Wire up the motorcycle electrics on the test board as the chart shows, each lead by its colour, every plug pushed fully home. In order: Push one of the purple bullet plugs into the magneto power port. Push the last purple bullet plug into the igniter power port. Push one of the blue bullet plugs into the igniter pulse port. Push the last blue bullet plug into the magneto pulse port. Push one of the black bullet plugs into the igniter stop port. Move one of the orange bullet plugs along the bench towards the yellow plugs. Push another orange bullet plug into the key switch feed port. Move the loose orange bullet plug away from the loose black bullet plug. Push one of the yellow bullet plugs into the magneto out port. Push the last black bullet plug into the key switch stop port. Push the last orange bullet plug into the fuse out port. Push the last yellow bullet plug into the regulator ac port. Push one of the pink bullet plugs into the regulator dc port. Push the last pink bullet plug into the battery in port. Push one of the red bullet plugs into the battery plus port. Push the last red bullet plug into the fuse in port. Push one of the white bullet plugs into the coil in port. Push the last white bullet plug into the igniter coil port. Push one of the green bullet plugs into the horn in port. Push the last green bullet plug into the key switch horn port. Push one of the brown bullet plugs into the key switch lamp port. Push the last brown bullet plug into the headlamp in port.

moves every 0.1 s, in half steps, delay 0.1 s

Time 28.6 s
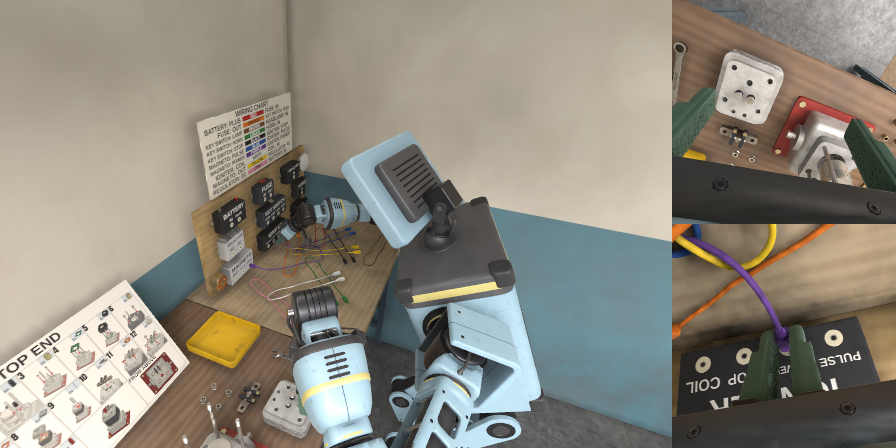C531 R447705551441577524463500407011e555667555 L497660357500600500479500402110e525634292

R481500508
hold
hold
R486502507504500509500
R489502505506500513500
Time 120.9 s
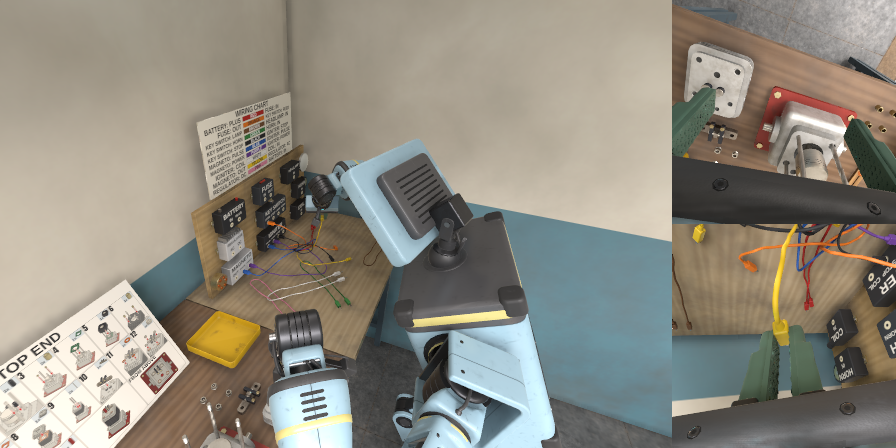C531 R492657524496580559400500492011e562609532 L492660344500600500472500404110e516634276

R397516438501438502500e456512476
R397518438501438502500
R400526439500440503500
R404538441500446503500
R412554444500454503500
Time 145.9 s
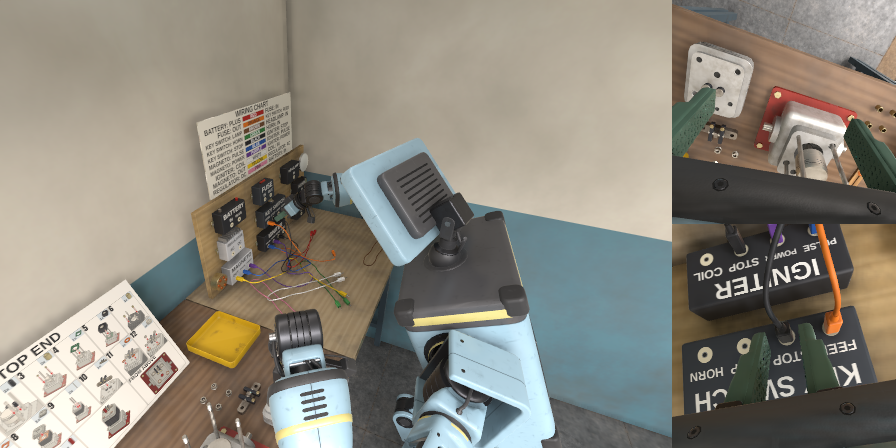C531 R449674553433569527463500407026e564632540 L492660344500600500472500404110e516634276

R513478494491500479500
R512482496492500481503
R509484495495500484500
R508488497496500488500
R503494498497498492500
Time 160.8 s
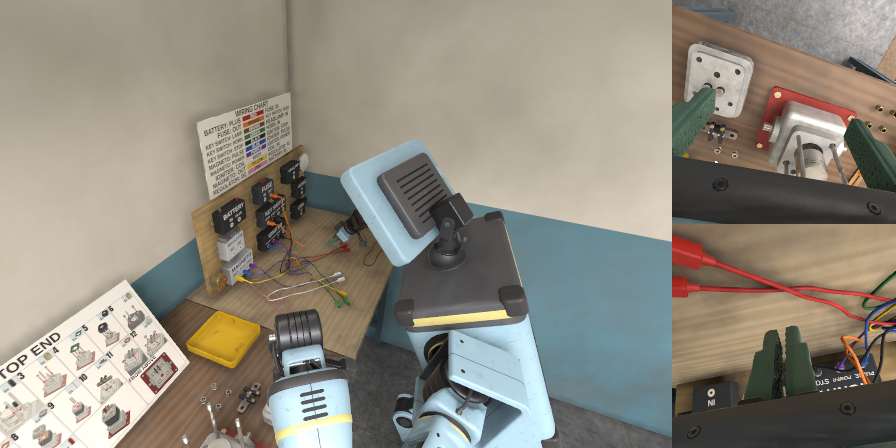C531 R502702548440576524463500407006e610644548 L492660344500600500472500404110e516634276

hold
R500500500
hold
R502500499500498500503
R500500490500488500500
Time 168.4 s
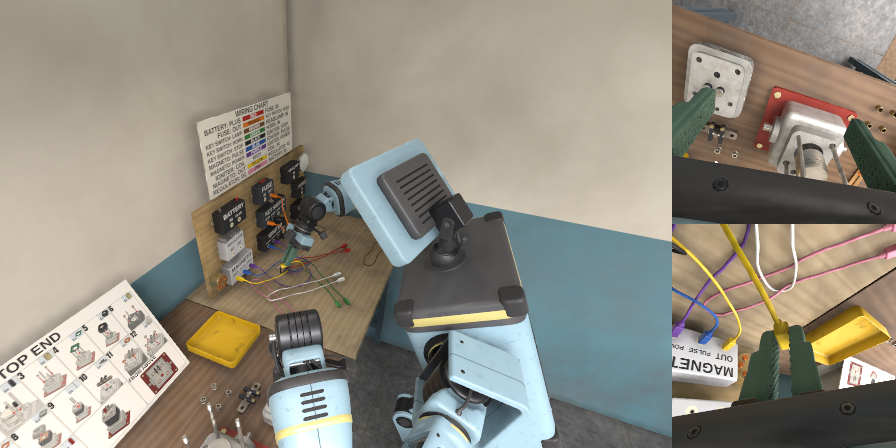C531 R462681484456586474550499414011e555622533 L492660344500600500472500404110e516634276

R422486501500562503500
R422488501501562502500e440472430
R423488503501560502500e436480423
R424486501502558503500e441488419
R432490501501554504500e443498418
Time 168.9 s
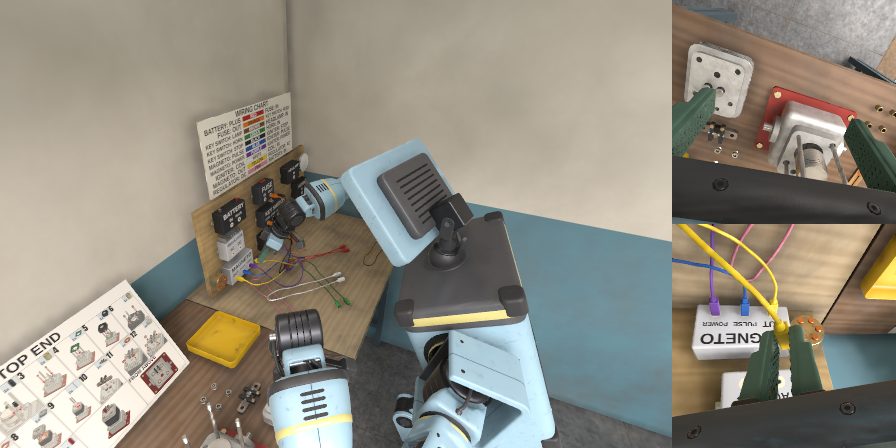C531 R440677485447585502496500400011e538615516 L492660344500600500472500404110e516634276

R449494500500542503500
R467494501500528500500
R486496501500514500500
hold
R500500500
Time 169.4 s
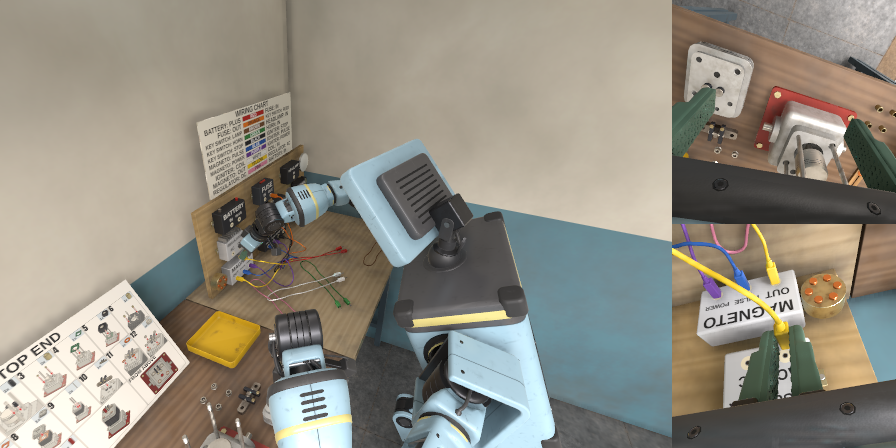C531 R428675485449584520463500407011e528616501 L492660344500600500472500404110e516634276

hold
hold
R495500507501500502500
R490500516
R487502516
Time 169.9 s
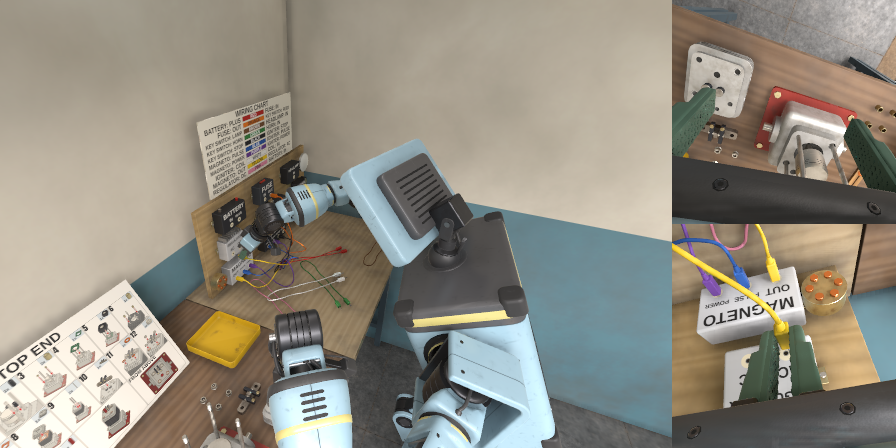C531 R428675486449583520463500407011e528616501 L492660343500600500472500404110e516634276

R485506510
R485508507
R483508508
R485504507
R487502506
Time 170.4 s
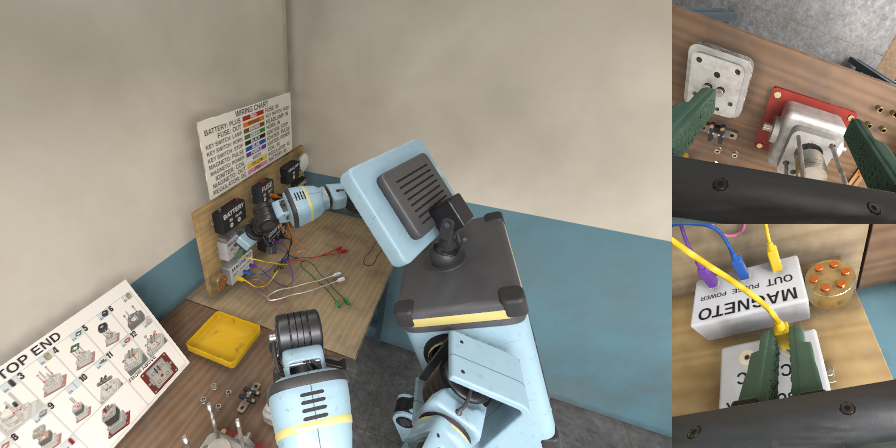C531 R424676489449583520463500407011e526620499 L492660343500600500472500404110e516634276

R488502504
hold
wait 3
R487502506
R482500506
hold
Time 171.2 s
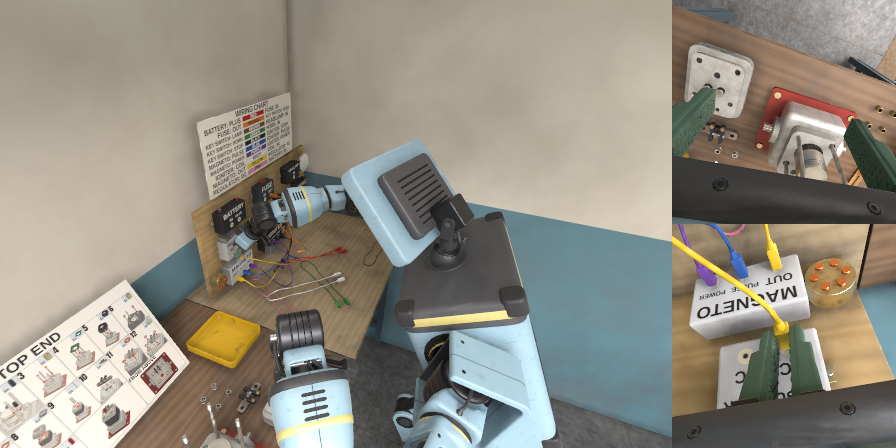C531 R423676489450584520463500407011e525621498 L492660343500600500472500404110e516634276

R487502506501500504500
R488502504
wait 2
R490502503
hold
R484502505502500506500
R478502507
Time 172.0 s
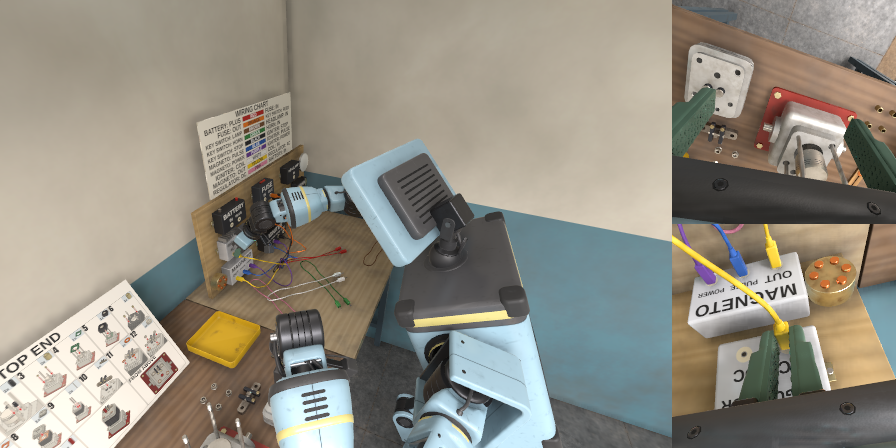C531 R422676489450584521463500407011e524622497 L492660344500600500472500404110e516634276

R478502507
hold
hold
R488502504
R496502501499500506500
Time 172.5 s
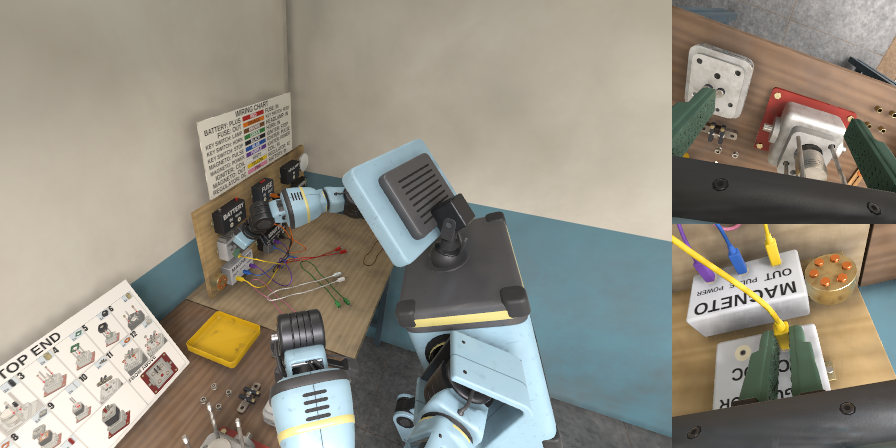C531 R422676489450584521463501407011e524623496 L492660343500600500472500404110e516634276

R502502499500500503500
R505500496
R505500496500500500500
R505500496499500498515
hold
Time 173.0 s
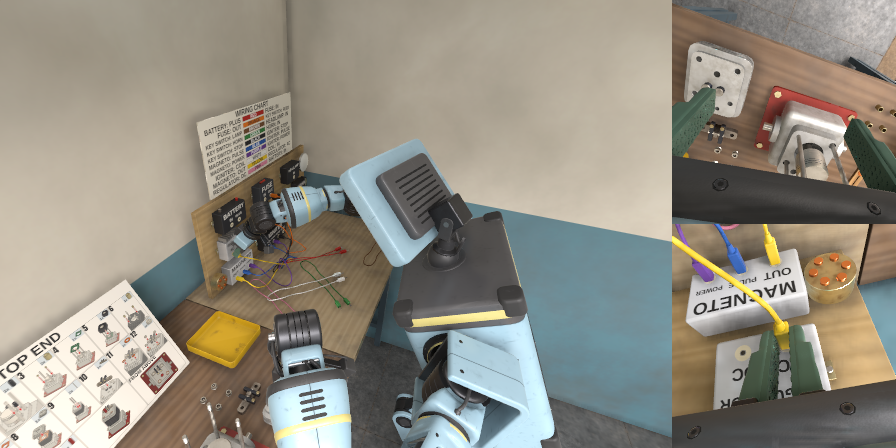C531 R422676489449583521463500407011e525621498 L491660344500600500472500404110e516634276

hold
R501500502
R501498502
R510480497498500494500e503482495
R519462492496500488500
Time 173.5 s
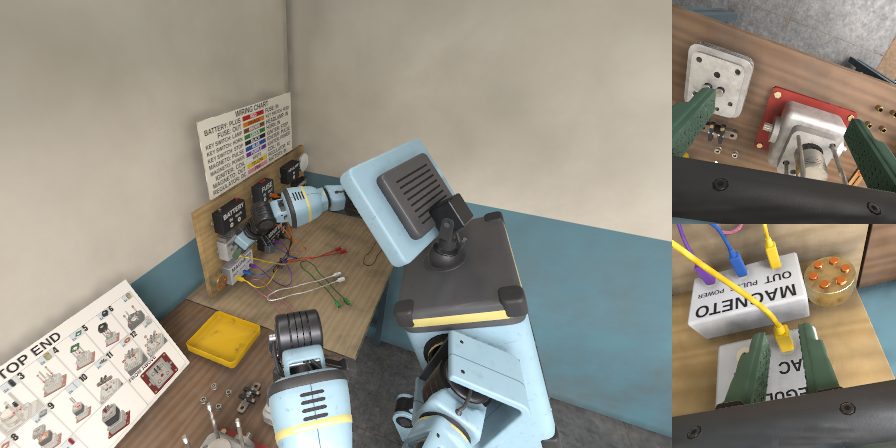C531 R423676489449584520463500407026e525621498 L492660344500600500472500404110e516634276

R521462491494500487503
R518478494494500487500
R508490497497498490500
hold
R500500500500500500500
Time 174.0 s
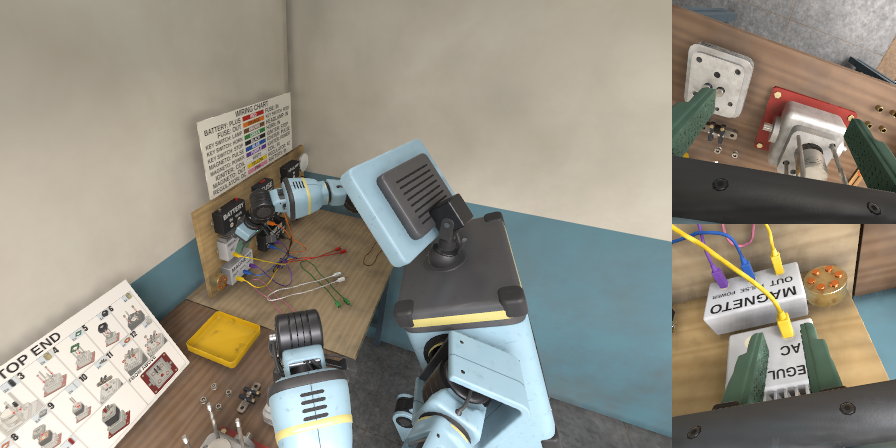C531 R427669487458589517463500407029e525618496 L492660344500600500472500404110e516634276

hold
hold
hold
R508506494500488500500
R517512486500472500500
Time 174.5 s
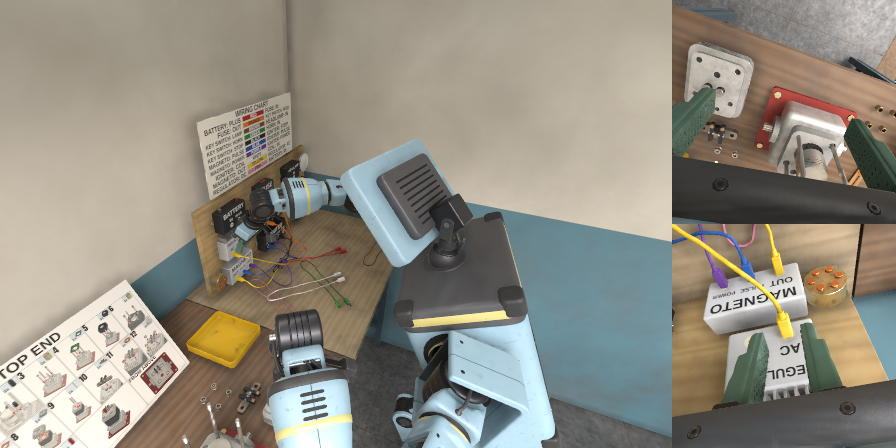C531 R427669487458589517463500407029e525618496 L492660344500600500472500404110e516634276

R526518482500458500500
R533522477500448500500
R534526473498442501500e527510553
R536526471498440501500e526514549
R539526472499440498500e522520541
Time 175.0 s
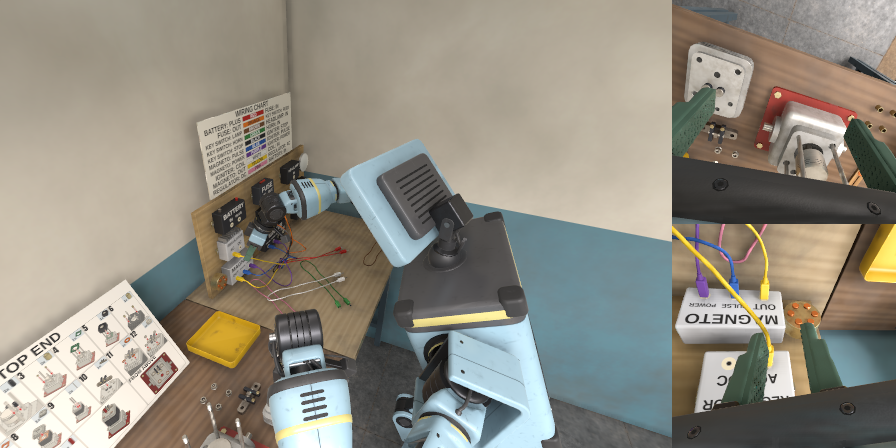C531 R434674482455589499503500400029e531619509 L492660344500600500472500404110e516634276

R540526473499440498500
R539524472500440500500
R540526473500440500500
R542526472500438500500
R543524474500438500500e507528515
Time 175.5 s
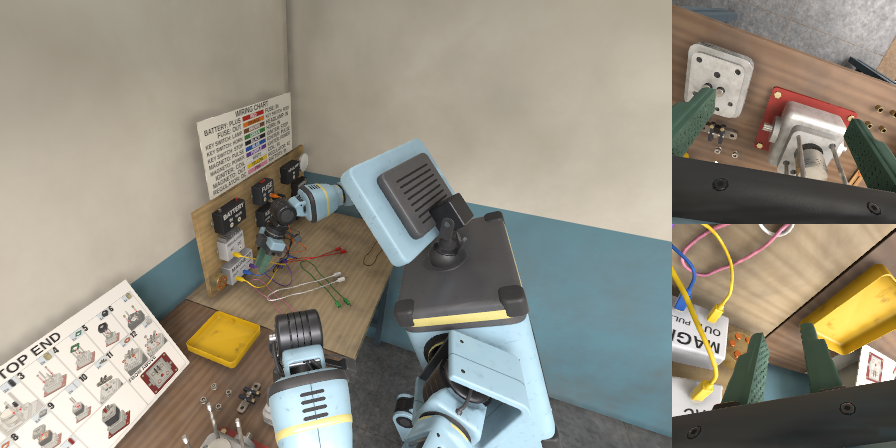C531 R445681474463589475556500417029e536626518 L492660344500600500472500404110e516634276

R541524475498440501500e502522509
R541524475498440501500
R541526475500440500500
R543524476500440500500
R543526476500440500500
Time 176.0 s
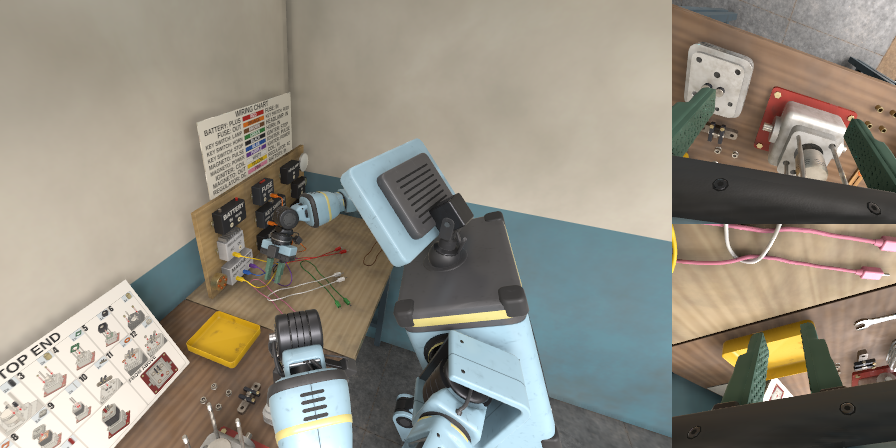C531 R456688467482589459592500461029e537634521 L492660344500600500472500404110e516634276

R544526478500440500500e490522490
R543524476500440500500e485514484
R543524476500440500500e482514481
R543526476500440500500e485516481
R542526479500440500500e483516478
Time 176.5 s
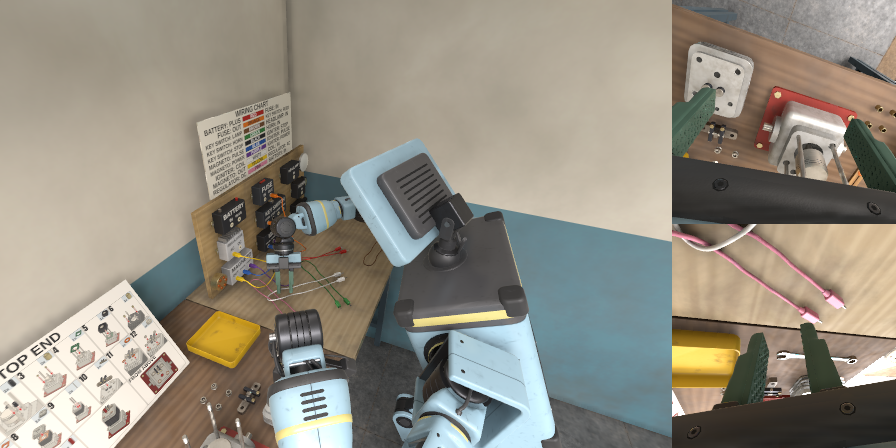C531 R468694460507589455599500517029e534640518 L492660344500600500472500404110e516634276

R539522482500442500500e481514477
R535522483500448500500e487512480
R528518488500460500500
R518510491500474500500
R509506495500486500500
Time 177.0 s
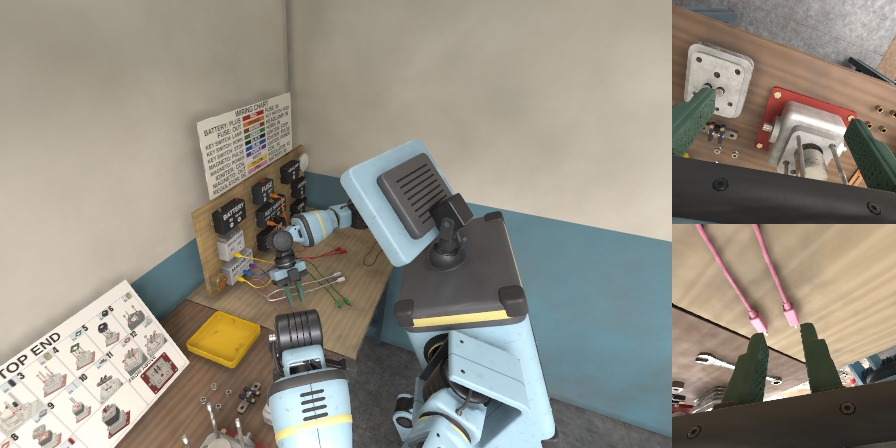C531 R478701455528589464578500562029e530643513 L492660343500600500472500404110e516634276

hold
hold
R509516493495502494494
R518534484490500490488
R519544479488500489500
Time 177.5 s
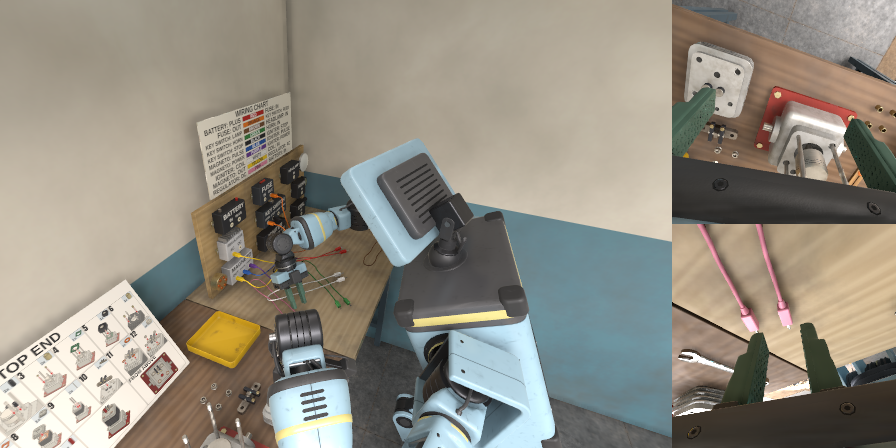C531 R480703454531588465575500567024e529645512 L492660343500600500472500404110e516634276

R519544479488500489500
R514538486491500492500e503524498
R507528492
R503514498
R502506499
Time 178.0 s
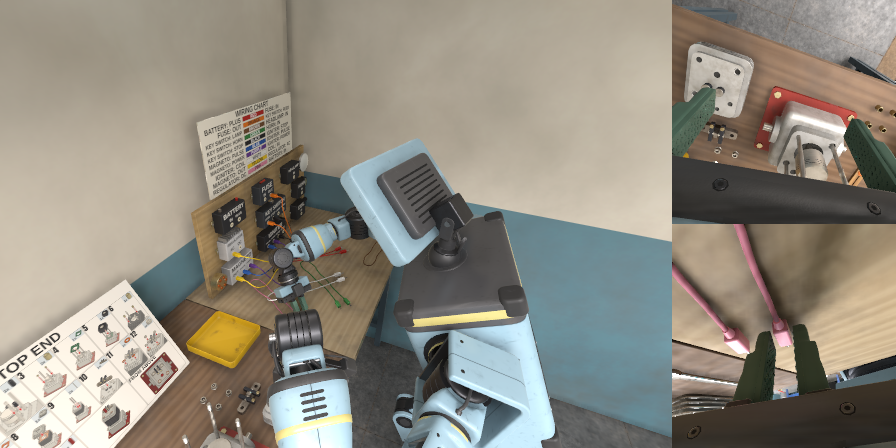C531 R484713450538582458574500567017e529653510 L492660344500600500472500404110e516634276

hold
R500500500500500500483
hold
hold
hold
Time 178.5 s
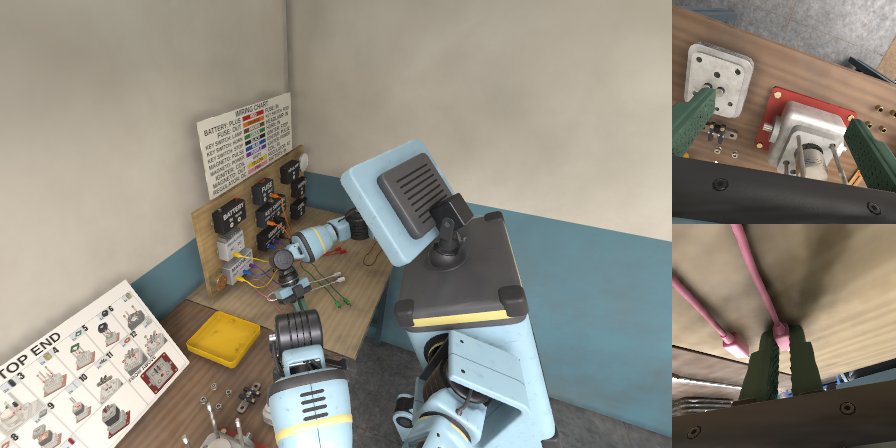C531 R484714450538582458574500567011e529653510 L492660344500600500472500404110e516634276

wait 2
R500476500
R498450501500502500500
R494432505500514500500
R488428507500526500500e516462526
R480440511500542500500e522464534
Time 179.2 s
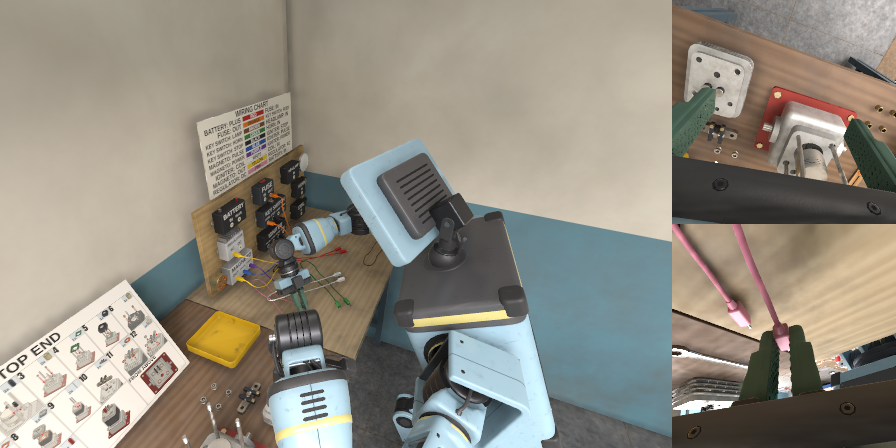C531 R483703450535582455579500561011e530649513 L492660343500600500472500404110e516634276

R474462516500554500500e530478540
R472474520499560498500e534486542
R469472519499562498500e533482538
R469474519500562500500e533480535
R469474522500560500500e533478532
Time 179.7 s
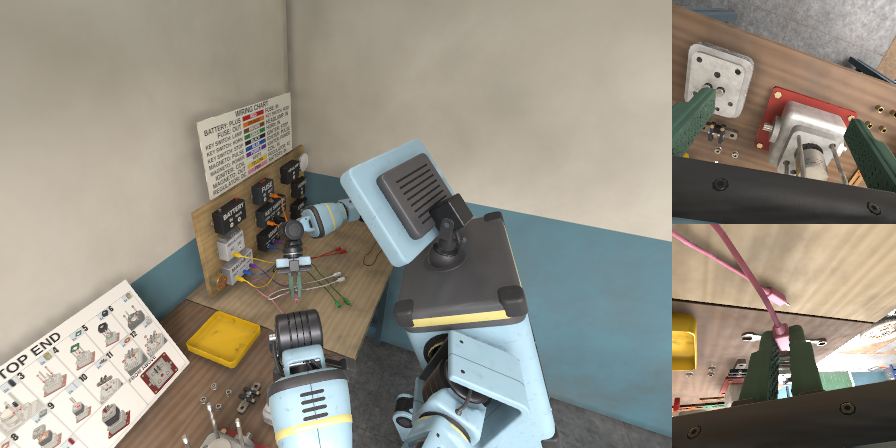C531 R476692455508582443599500513011e538642523 L492660344500600500472500404110e516634276

R470474524500560500500e534474529
R470474524500560500500e529472523
R469474525500560500500e525470519
R470474526500562500500e521466514
R470472526500562500500e517464509
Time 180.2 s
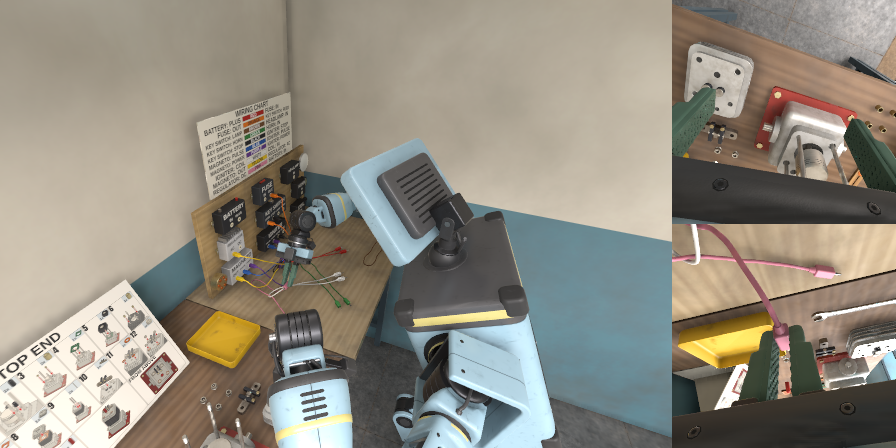C531 R467685462475582448590500457011e546635530 L492660344500600500472500404110e516634276

R468466530500562500500e511456501
R462458535502562499500e505452493
R457448539500560500500e500450487
R455462543500560500500e494456482
R455480546500562500500e489466480
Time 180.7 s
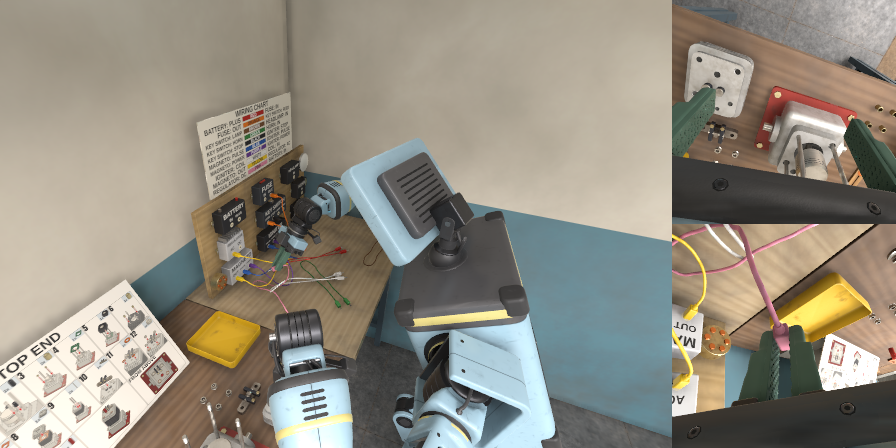C531 R457674471451582470553500415011e549623530 L492660344500600500472500404110e516634276

R455490546500562500500e483472475
R458498546500562500500e478478472
R458500546500562500500e474480467
R456504548500562500500e466486461
R447510549500558500500e458496454
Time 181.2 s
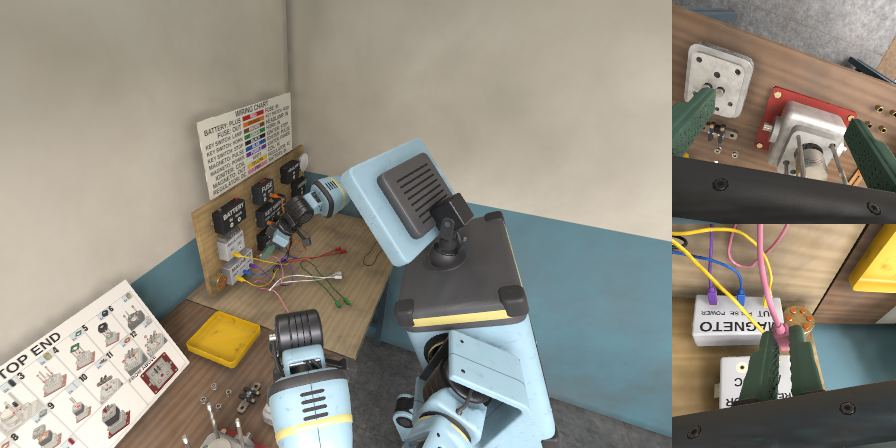C531 R445672484443582501498500400011e544616523 L492660344500600500472500404110e516634276

R439514549501552502500
R447516537501536502500
R463514524500520500500
R482508512
R495502504500502500500
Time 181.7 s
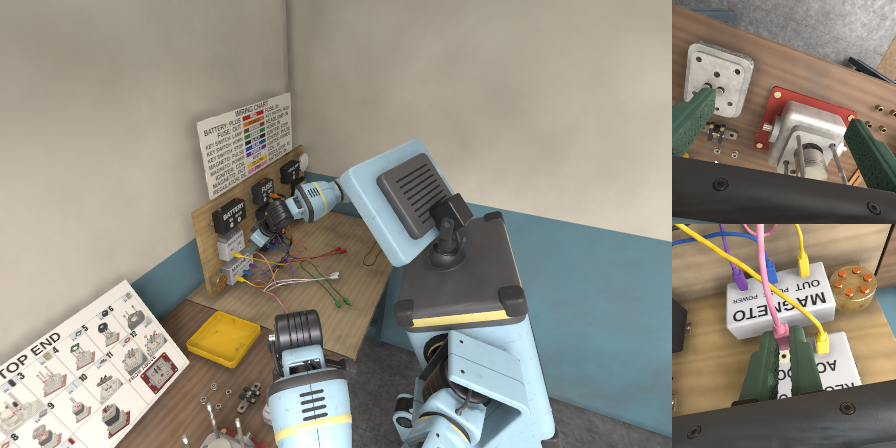C531 R433676494446582521463500407011e534618512 L491660344500600500472500404110e516634276

hold
hold
hold
hold
hold
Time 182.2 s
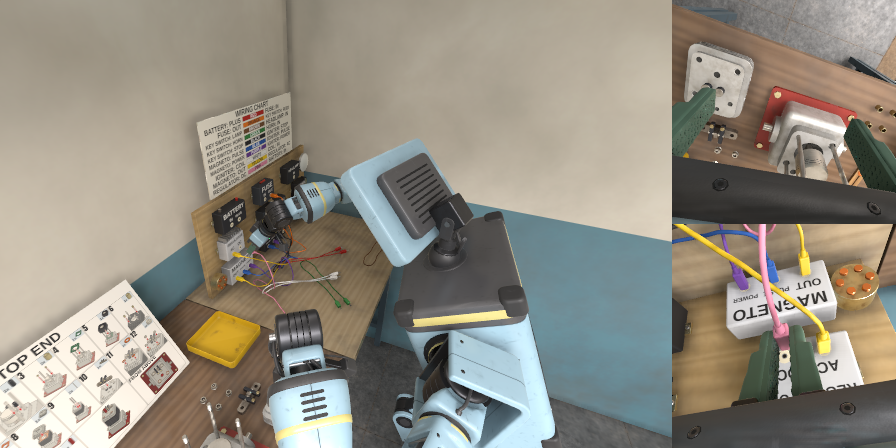C531 R432676494446582522463500407011e533619511 L492660344500600500472500404110e516634276

hold
hold
hold
hold
hold
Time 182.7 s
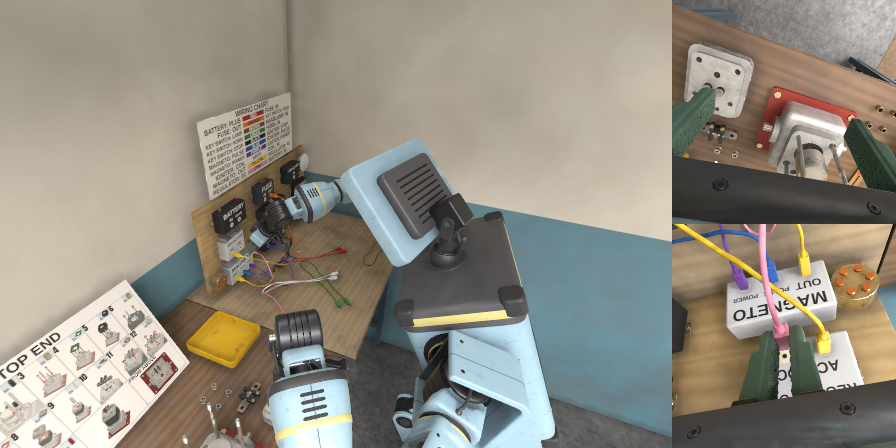C531 R432676494446582521463500407011e533619511 L492660344500600500472500404110e516634276

hold
hold
hold
hold
R493498508
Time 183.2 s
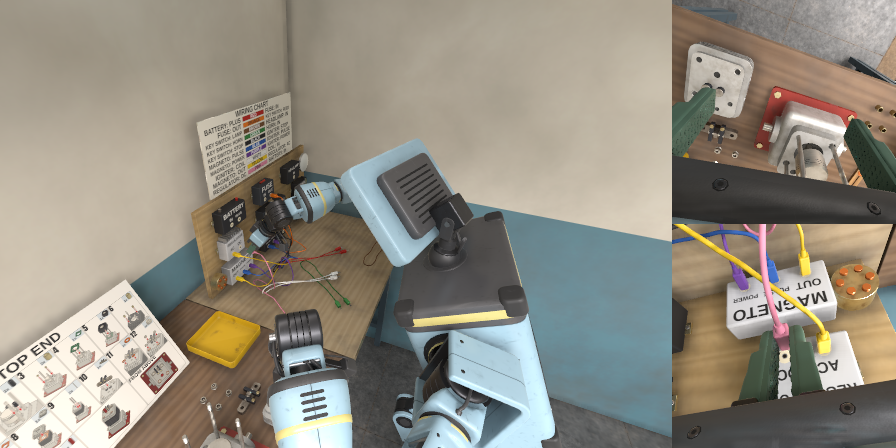C531 R433676494446582521463500407011e533619511 L492660344500600500472500404110e516634276

R488498517
R487502516
R486506511
R483508508500500503500
R483506508
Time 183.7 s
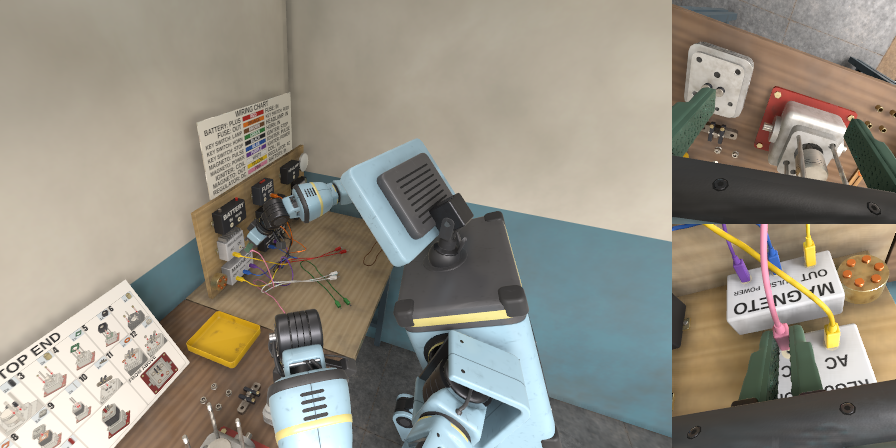C531 R429676498446582521463500407011e532620510 L492660344500600500472500404110e516634276

R483502508
R487500506
R491500502
hold
hold
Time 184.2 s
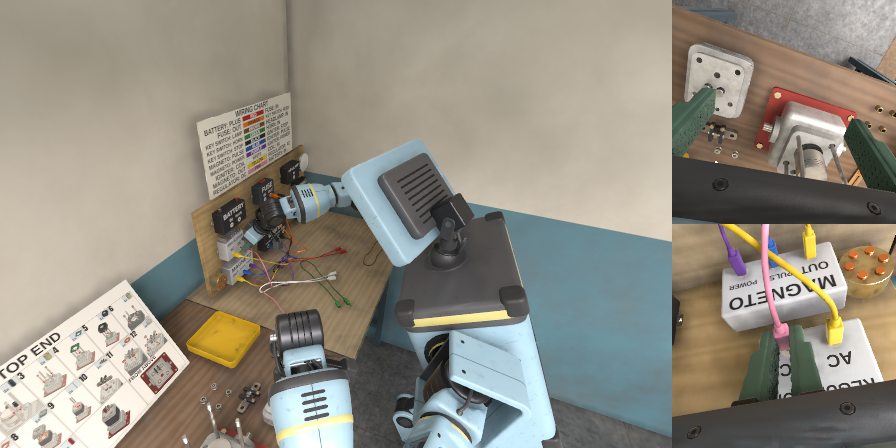C531 R427677499446581521463500407011e530623509 L492660343500600500472500404110e516634276

hold
R497500500500500500500
hold
hold
hold
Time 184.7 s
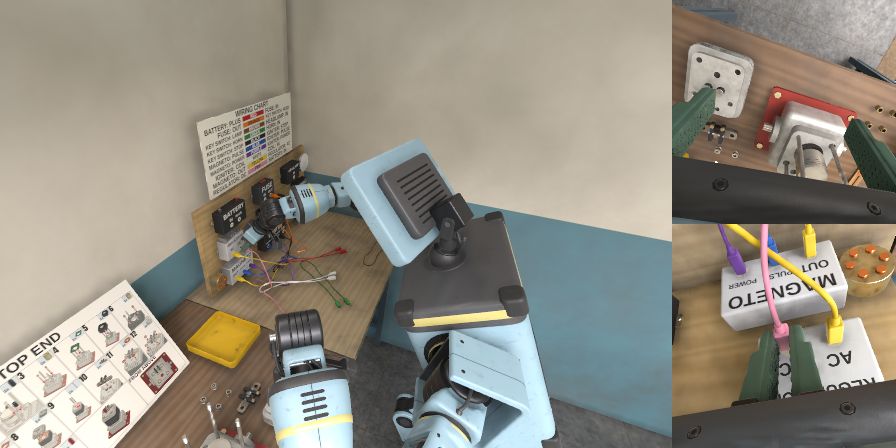C531 R426677499446581522463500407011e530623508 L492660344500600500472500404110e516634276

hold
hold
hold
R491500502
R484500505501500502500
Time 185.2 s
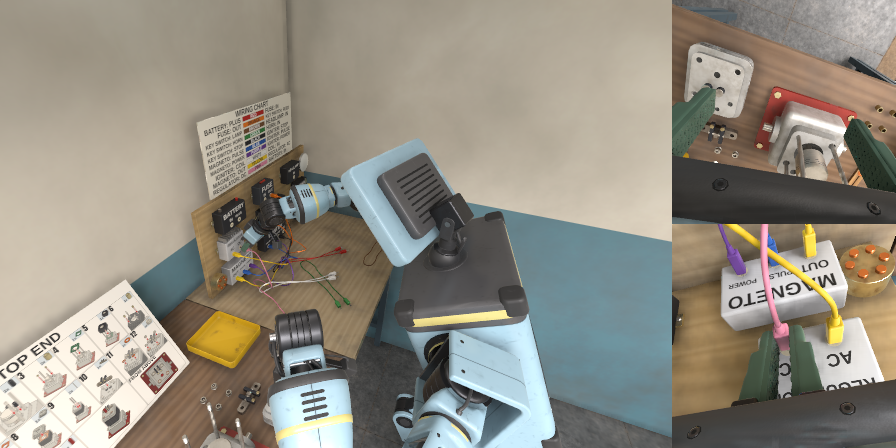C531 R426677499446581522463500407011e530623508 L492660344500600500472500404110e516634276

R478500507
R475500510501500504500
R476500509
R482500506
hold
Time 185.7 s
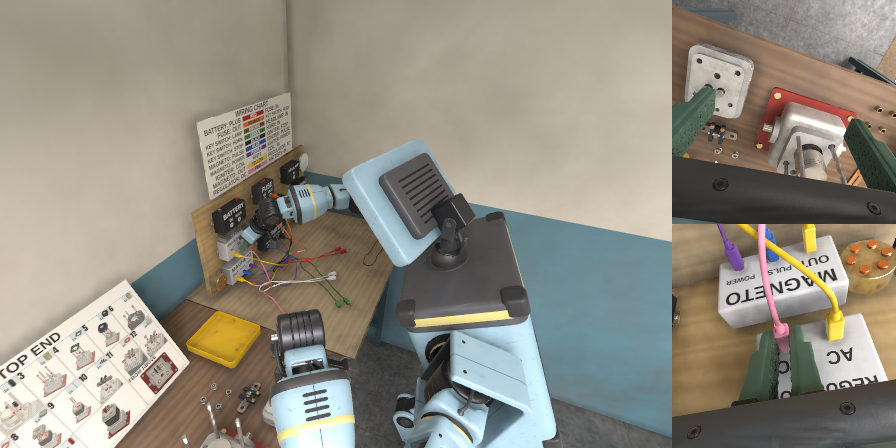C531 R425677500447582522463500407011e528624506 L492660343500600500472500404110e516634276

hold
R488500504
R496500501
R502500499500500503500e505488506
R505500496500500500500
R505500496
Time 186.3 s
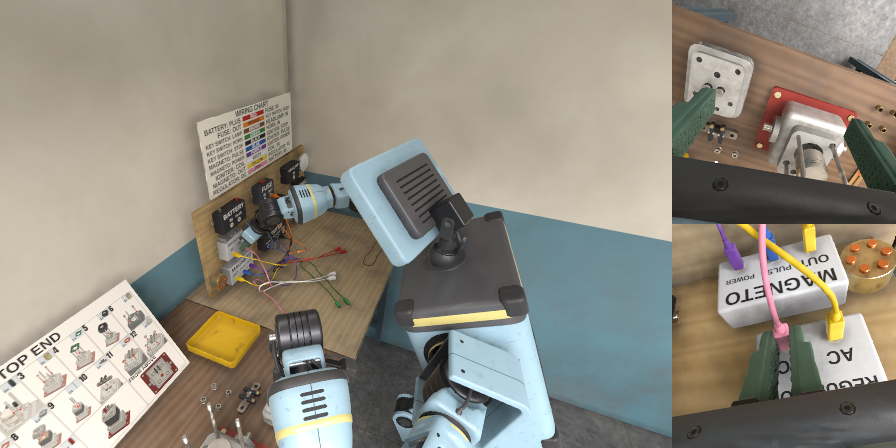C531 R425677500446581522463500407011e529623507 L491660344500600500473500404110e516634276

R505500496499498498515
R505500496499498498500
hold
hold
R502498499
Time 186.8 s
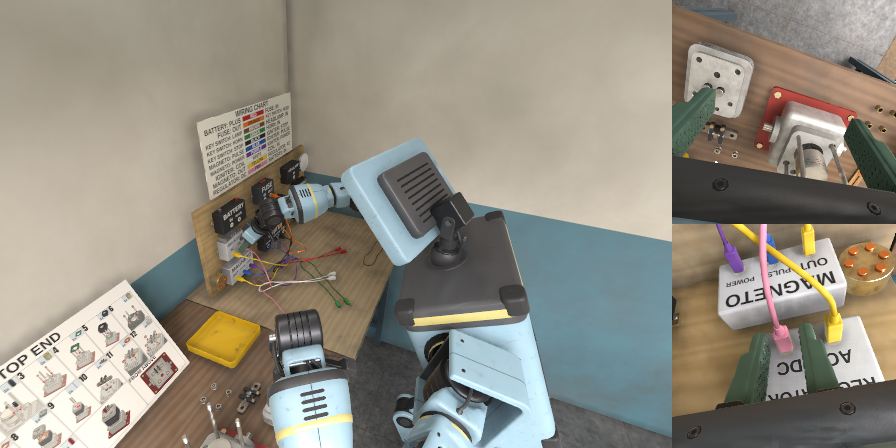C531 R425677499446582521463500407026e529623507 L492660343500600500472500404110e516633276

R506488498498500494500
R512476496494500487500
R513472494494500482500
R515476493494500482500
R513482494492500481500
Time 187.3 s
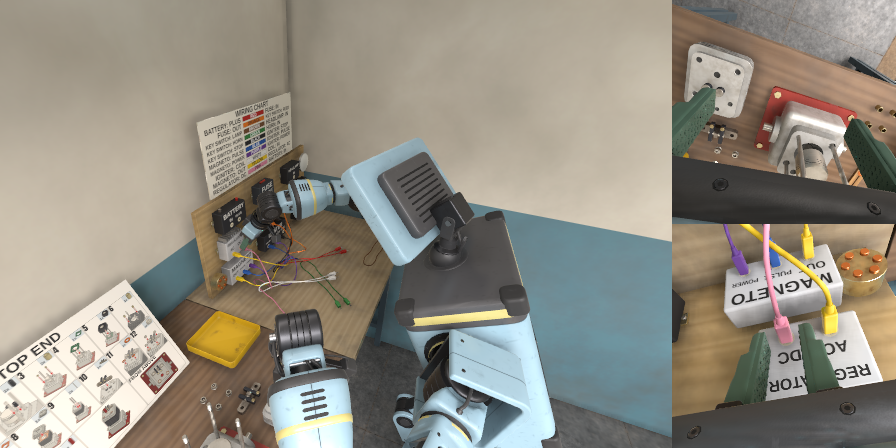C531 R428673498453586518463500407026e529621506 L492660344500600500472500404110e516633276

R512486496492500481503
R510490497494500482500
R508492497496500488500
R506496498498500494500
R502500499
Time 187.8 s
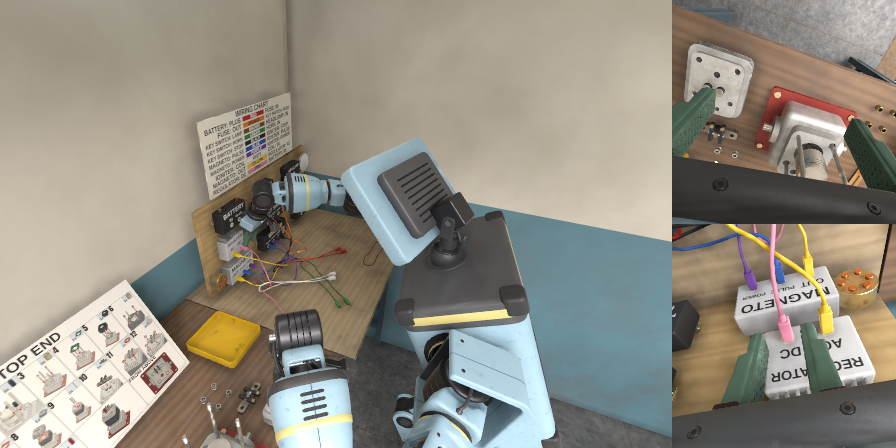C531 R431669497468594513463500407029e525622500 L492660343500600500472500404110e516633276

hold
hold
R508506491500488500500
R518512481501472502500
R524518473501458502500
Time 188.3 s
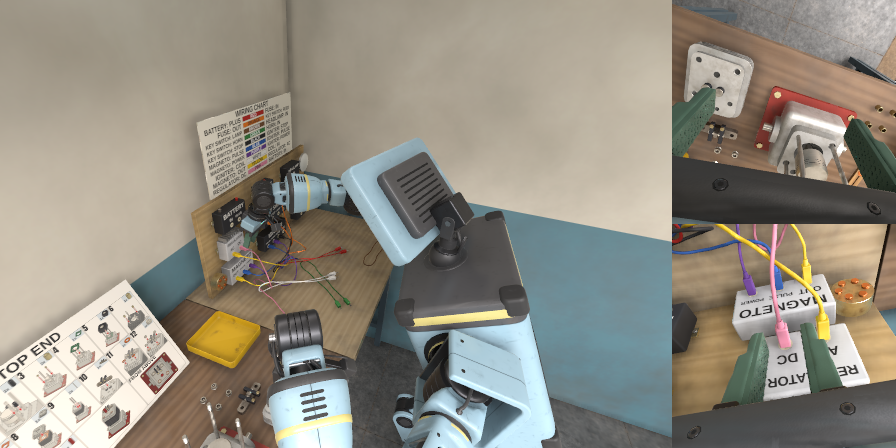C531 R432670496468594510469500405029e526622501 L491660343500600500472500404110e516633276

R530524464500450503500e527500547 Le500502500
R533528458500444503500e529502546
R535526457500442503500
R536524456498440504500
R538530457497440502500
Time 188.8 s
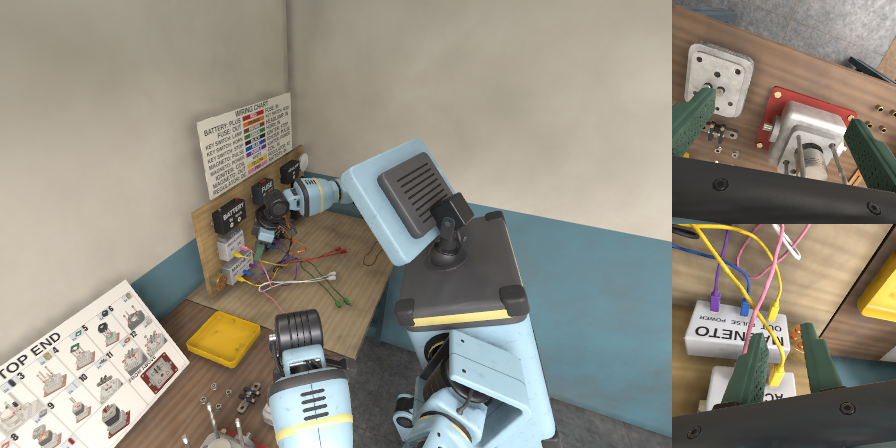C531 R440676485464593494519501402029e533622513 L492660344500600500472500404110e516633276

R538528457498442501500
R538526457498442501500e508518517
R538526457497440502500
R539526459497440502500
R539526459497442502500
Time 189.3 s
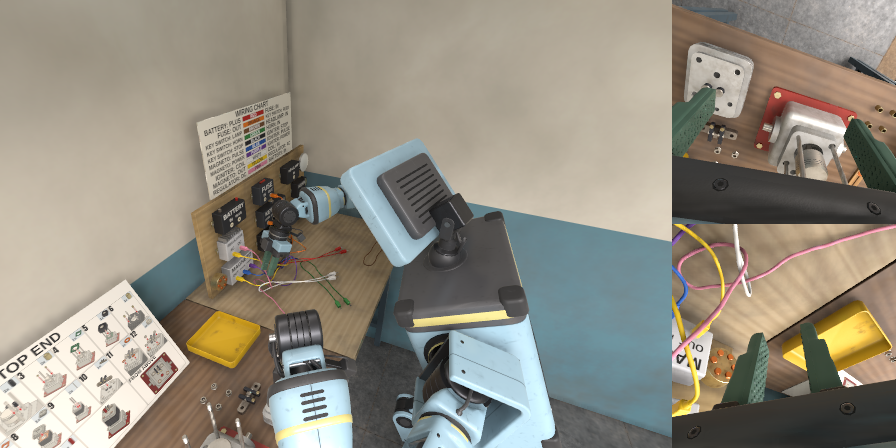C531 R451684473471592473568500427029e537629520 L492660343500600500472500404110e516634276

R539526459497442502500
R539528459498442501500e496524498
R540528460497440500500e491518492
R540528460496440501500
R540528460496442501500
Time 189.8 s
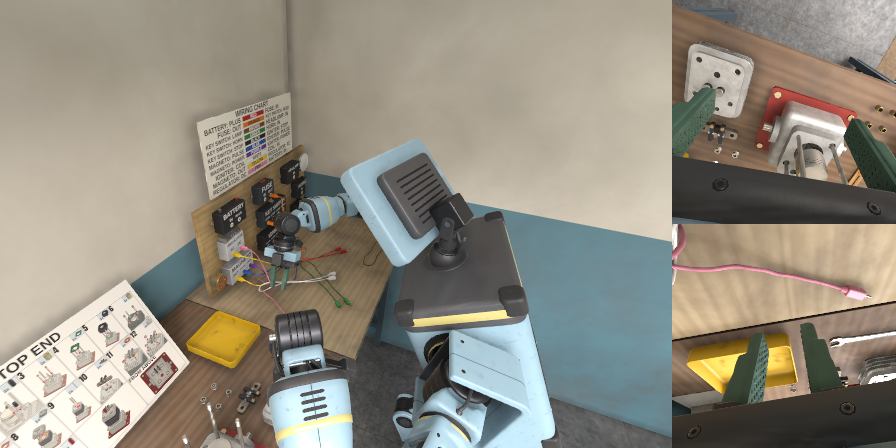C531 R461691462490591459597500474029e536636520 L492660343500600500472500404110e516634276

R540528460497442500500
R539528462497440500500
R537526463497444500500
R534524468497450500500e484514477
R525520477497460500500e485506478
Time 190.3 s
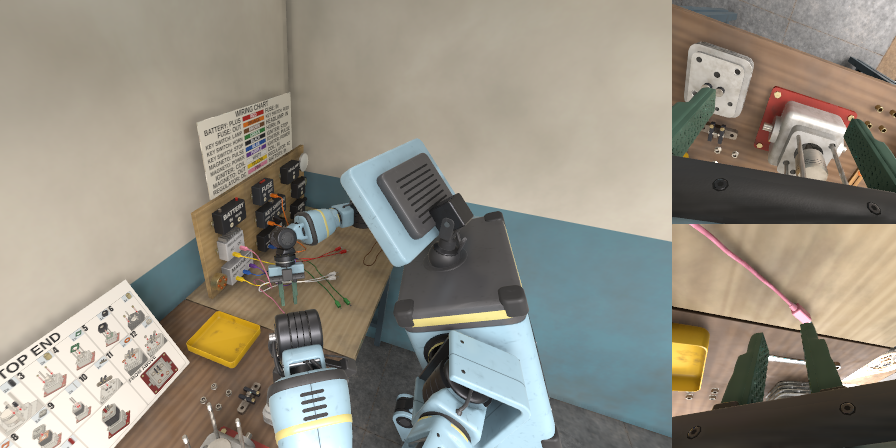C531 R472699451513589457596500528029e532644515 L492660344500600500472500404110e516634276

R516514485500474500500
R508506491500488500500
R503502498
hold
R500500500500500500500
R502502499
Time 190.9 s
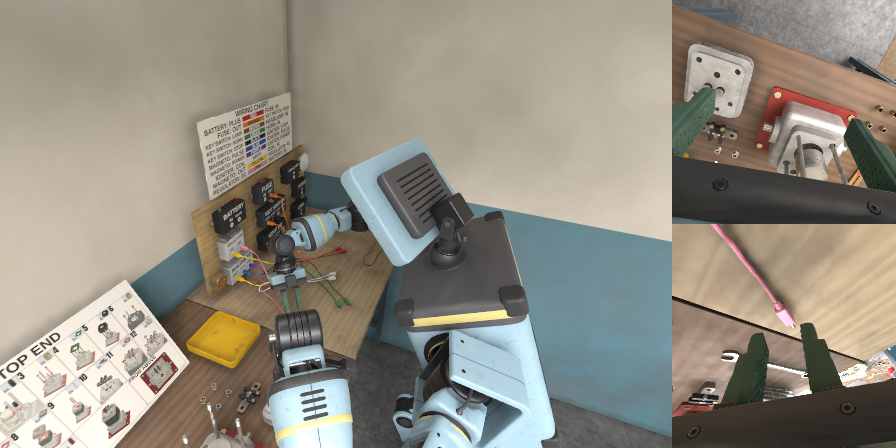C531 R475701448520589459590500544029e530645512 L492660344500600500472500404110e516634276

R505516491495500497500
R511532481488500494500
R514542476484500492500
R514544479485500494497
R510538484491500495497
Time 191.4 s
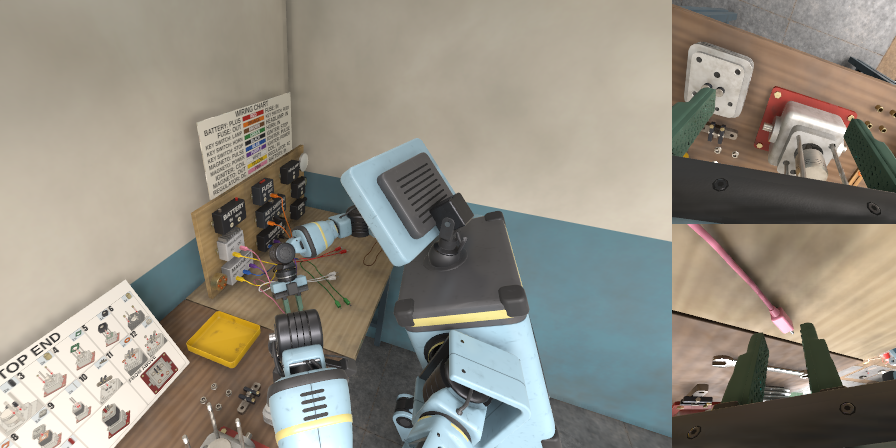C531 R478709444524584451590500544029e530651512 L492660344500600500472500404110e516634276

R505528491
R500516497
R500506500
hold
R500500500500500500474
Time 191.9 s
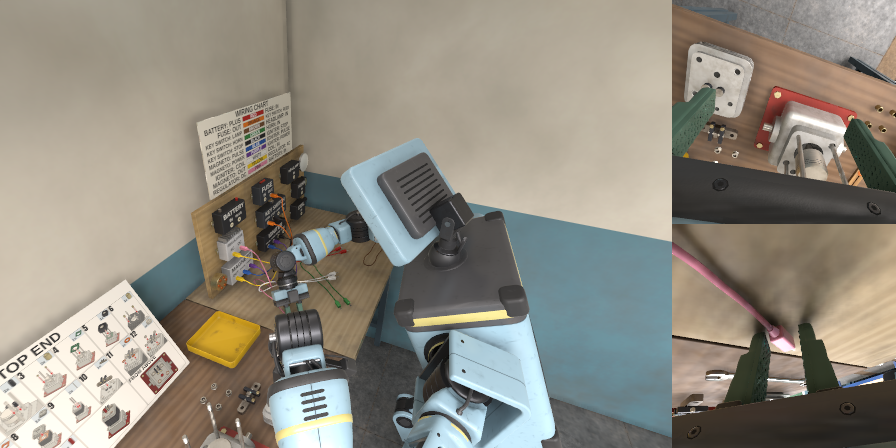C531 R479714443525582449590500544026e530656511 L492660344500600500472500404110e516633276

hold
hold
hold
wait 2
R500476500
R498448501500502500500e500468510
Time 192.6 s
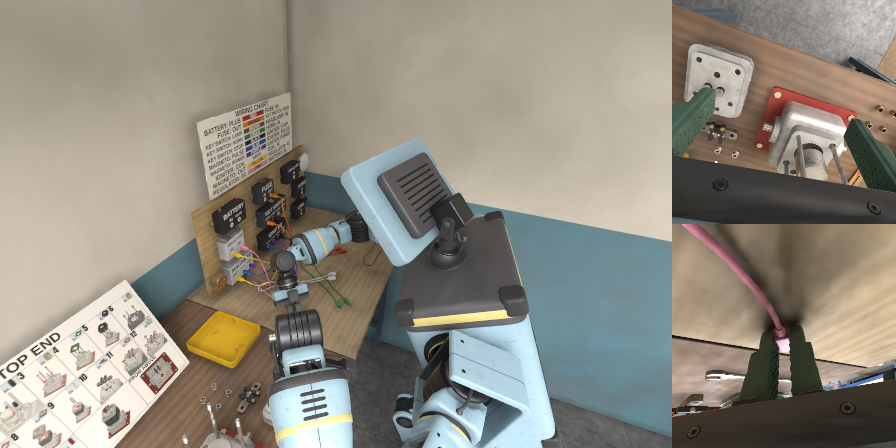C531 R479714443525582449590500544011e530656511 L492660344500600500472500404110e516633276

R494424505500512500500e504456518
R489414509500526500500e514454527
R480420516500542500500e523458535
R471434521499556498500e528464539
R467442523499562498500e530464538
